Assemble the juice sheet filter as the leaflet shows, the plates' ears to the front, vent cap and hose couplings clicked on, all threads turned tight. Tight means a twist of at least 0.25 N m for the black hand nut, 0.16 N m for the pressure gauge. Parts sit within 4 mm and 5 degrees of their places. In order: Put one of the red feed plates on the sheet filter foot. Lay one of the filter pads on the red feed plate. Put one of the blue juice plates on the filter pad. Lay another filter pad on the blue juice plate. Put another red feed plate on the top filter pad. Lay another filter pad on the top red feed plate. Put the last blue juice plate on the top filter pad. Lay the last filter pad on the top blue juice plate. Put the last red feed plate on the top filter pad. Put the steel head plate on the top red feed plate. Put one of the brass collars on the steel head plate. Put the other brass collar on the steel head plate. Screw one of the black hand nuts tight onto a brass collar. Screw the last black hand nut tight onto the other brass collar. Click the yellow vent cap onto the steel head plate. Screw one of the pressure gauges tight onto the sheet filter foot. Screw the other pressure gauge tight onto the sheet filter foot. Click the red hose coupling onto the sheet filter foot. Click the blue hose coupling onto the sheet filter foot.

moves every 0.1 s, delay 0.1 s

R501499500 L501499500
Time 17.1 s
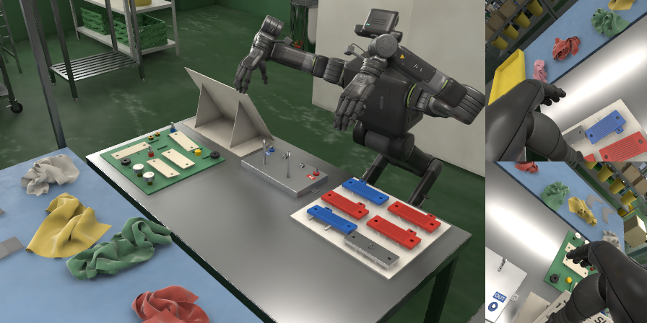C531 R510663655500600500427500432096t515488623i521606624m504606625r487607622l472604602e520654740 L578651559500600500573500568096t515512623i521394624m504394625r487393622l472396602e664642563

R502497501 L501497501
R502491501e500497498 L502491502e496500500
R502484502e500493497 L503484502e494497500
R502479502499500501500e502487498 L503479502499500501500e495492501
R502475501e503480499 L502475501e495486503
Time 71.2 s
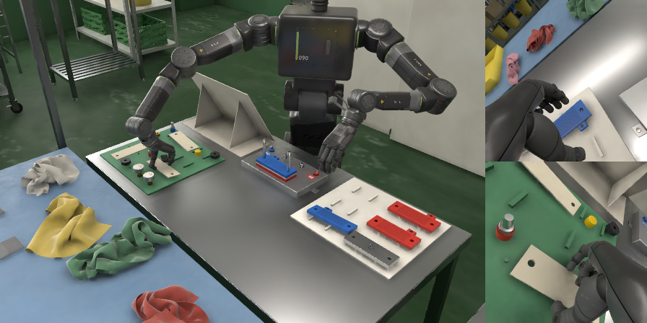C531 R419735630491599492575512565034t515513617i515580617m506543571r490540563l478540557e444644666 L571698572500600499576500565071t515496624i521410626m504410625r487409622l473410609e664658612

Rt500503498i500499500m500500501r500500502l500500501
R501504501m500500497r500501498l501501498
Rt500503499i500498501r500500497
Rt500502499i500499500m500500498r500500497l501500498
Rr500501498l500500499
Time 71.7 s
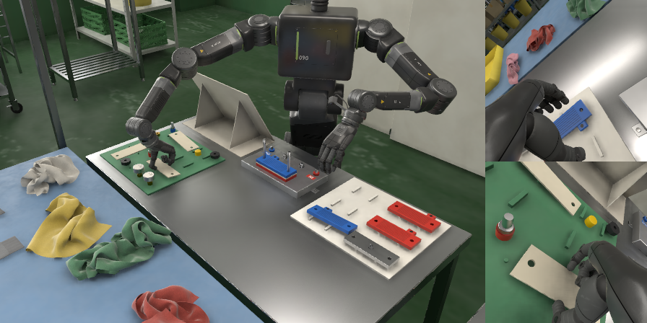C531 R419736630492599492575512565032t515514614i515579616m506544570r490540562l479540556e445644666 L571697572500600499576500565071t515496624i521410626m504410625r487409622l473410609e664658612

Rt500502499r500501499
Ri500499500
Rt500502499
hold
Rt500503499i500498500
hold
Rt500502499
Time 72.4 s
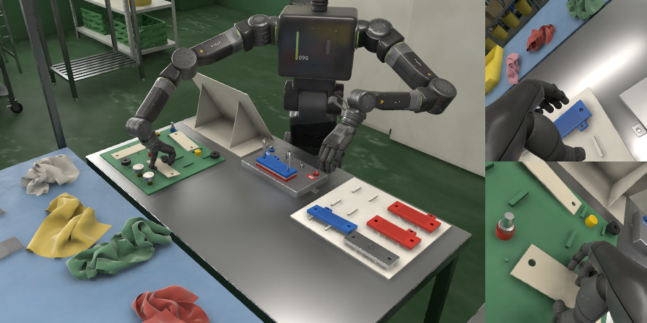C531 R419736630492599492575512565032t515515613i515580614m506544570r490541562l479540556e445645666 L571697572500600499576500565071t515496624i521410626m504410625r487409622l473410609e664658612

Ri500498500
R500501500
R500500500t500503499
R500499500
R500498501
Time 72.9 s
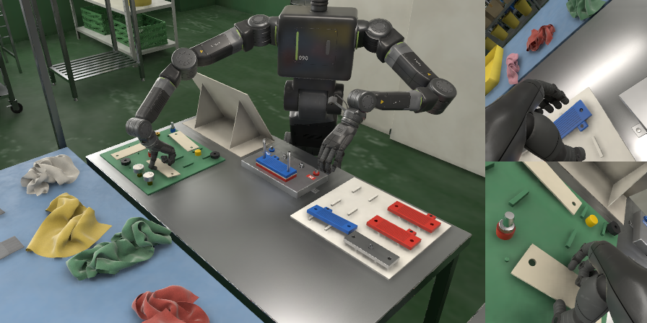C531 R419736629491599492575512565032t515515612i515580614m506544570r490541562l479540556e445644666 L571698572500600500576500565071t515496624i521410626m504410625r487409622l473410609e664658612

R500497501
R501496501
R501494501
R501493501t500503499i500497499m500500499
R501492501i501496499r500500499l500500499
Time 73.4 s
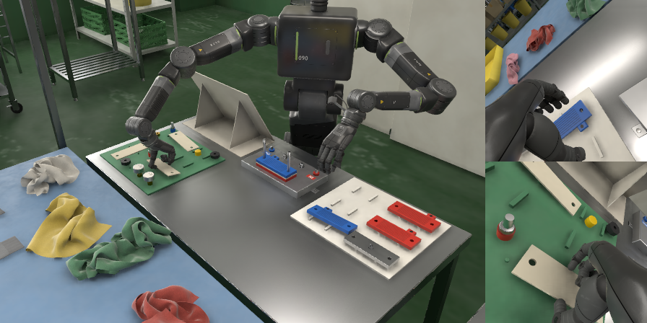C531 R419734630491599491575512565029t515517611i515578614m506544570r490541562l479540556e443643667 L571697572500600499576500565071t515496624i521410626m504410625r487409622l473410609e664658612

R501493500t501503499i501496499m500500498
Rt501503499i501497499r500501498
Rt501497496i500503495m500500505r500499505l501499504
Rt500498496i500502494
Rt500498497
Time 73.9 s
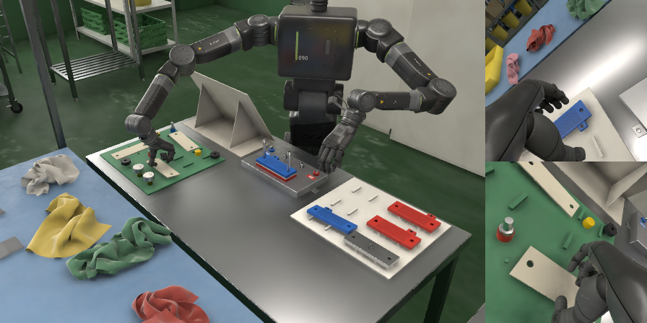C531 R419733629491599491575512565028t516517607i516577609m506543573r490540565l479539558e443642668 L571698572500600500576500565071t515496624i521410626m504410625r487409622l473410609e664658613

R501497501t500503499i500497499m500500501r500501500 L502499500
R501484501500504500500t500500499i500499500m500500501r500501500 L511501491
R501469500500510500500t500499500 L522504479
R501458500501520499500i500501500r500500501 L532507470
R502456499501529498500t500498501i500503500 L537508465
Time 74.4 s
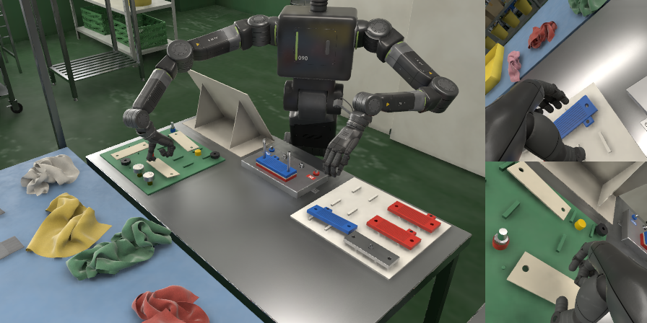C531 R419723629490599493583512554027t516517606i516576608m506543574r490541566l479539559e440636673 L578699564501600500576500565071t515496624i521410626m504410625r487409622l473410609e667656614

R504460491501534497500t499493508i499508508 L538509464
R508464481501535497500t499492510i499506509e496487507 L538510463500499500500
R510468473501535497500i499506508e498488501 L538512463
R512471469500534498500e498489504 L538512462
R512473468500535498500t500499501e498490506 L538514464
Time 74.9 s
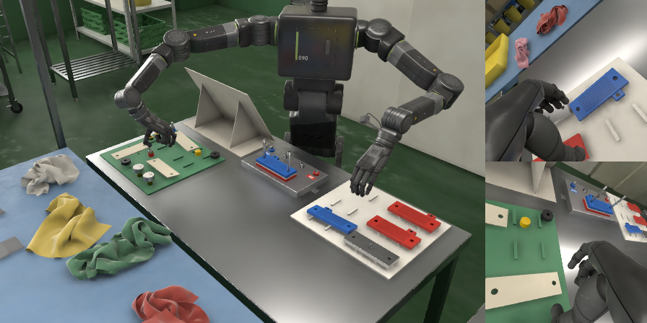C531 R422705619493600500600507496040t515509616i515585618m506543574r490540566l479539559e437629678 L597705545501600500576499565071t515496624i521410626m504410625r487409622l473410609e670655615

R513473468499535497500 L537515465
R512473468499535497500 L534518469
R512473468498534498500 L528520473
R512475468498534498500 L520521482500499500500
R511475467498535498500 L513520489
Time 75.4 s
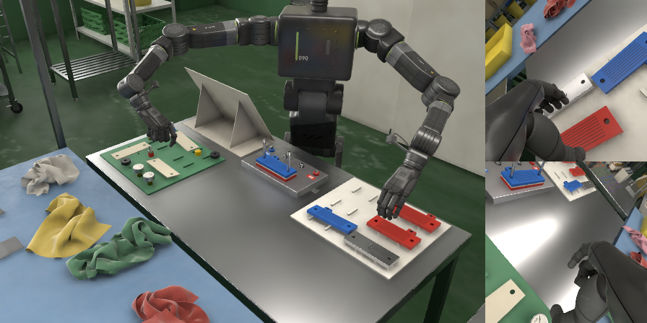C531 R428692602497600502579503439041t515509617i515585618m506543574r490540566l479539559e436625682 L612715530500600501576500566071t515496624i521410626m504410625r487409622l473410609e665657613

R507476465498535498500e500488501 L506512495e494503499
R502479465497534498500e501488496 L502504499499500500500
R492487467497534498500e502492492
R481497471497534499500e503495489
R471508481497535500500e502497493
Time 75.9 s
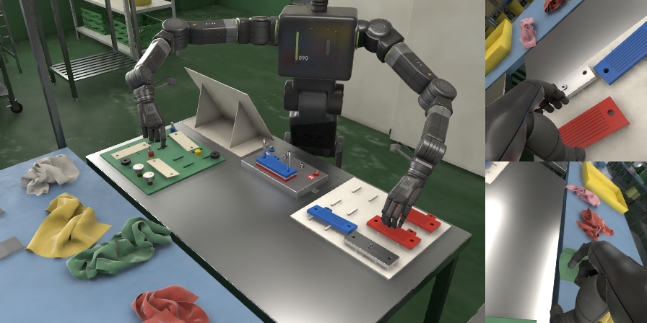C531 R426685584501600499529498404041t515509617i515585618m506543574r490540566l479539559e437620680 L614719528500600500575500566071t515496624i521410626m504410625r487409622l473410609e664658613

R466517492497535500500e501498497
R464522502497535500500e499502501
R465523507497534501500e499504502
R468525510498533501500e500504500
R471526512498533501500e500506498
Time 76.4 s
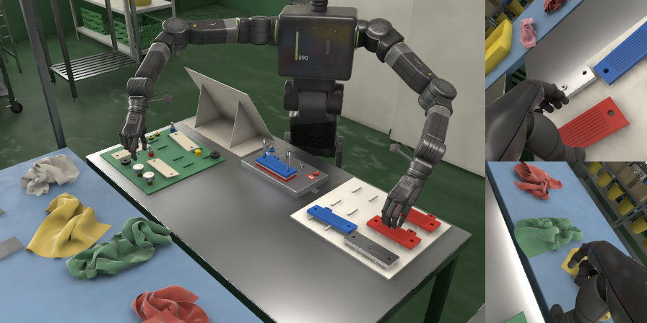C531 R409695584499600494469494405041t515509617i515585618m506543574r490540566l479539559e437621680 L614719528500600500575500566071t515496624i521410626m504410625r487409622l473410609e664658613

R475525515499532502500e500511500 Le499501499
R478525519499531502500e500513502
R482524525498528502500
R492525535498523502500
R504522543499515502500
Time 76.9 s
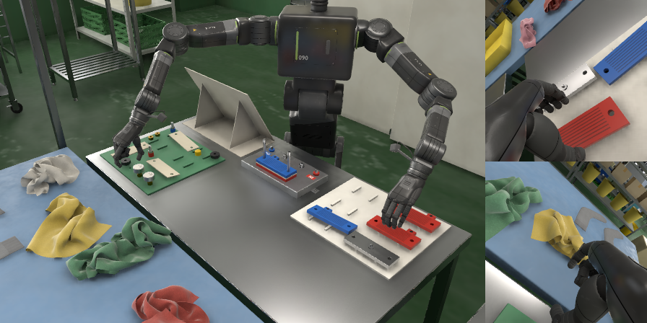C531 R399710597493599493426490434041t515509617i515585618m506543574r490540566l479539559e436626684 L614719528500600500575500566071t515496624i521410626m504410625r487409622l473410609e664658613

R517514546500507501500
R527510548
R533507546
R533508543
R531509539
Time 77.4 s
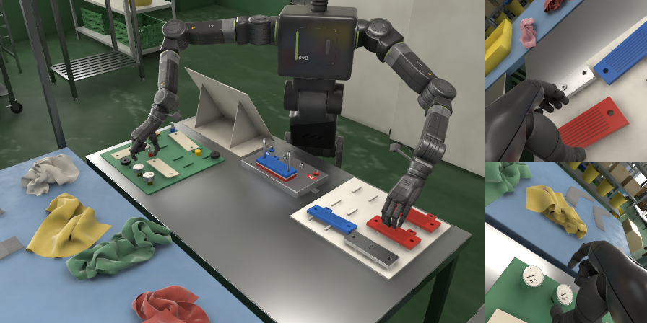C531 R411715618492599493424489436041t515509617i515585618m506543574r490540566l479539559e434628705 L614719528500600500575500566071t515496624i521410626m504410625r487409622l473410609e663658613

R526511532
R519514524
R512513515
R506507507
hold
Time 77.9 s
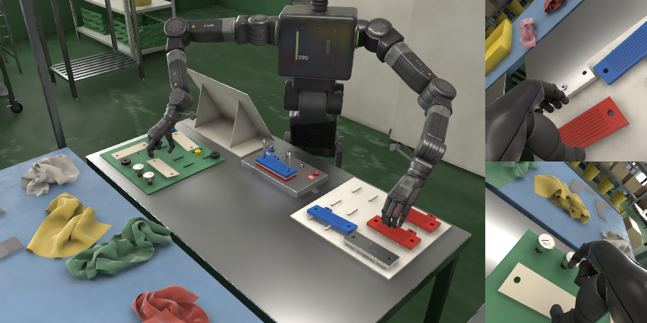C531 R420721628492599493424489436041t515509617i515585618m506543574r490540566l479539559e435628711 L614719528500600500575500566071t515496624i521410626m504410625r487409622l473410609e663658612

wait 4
R501498500
hold
hold
R501499500
hold
hold
R501510501
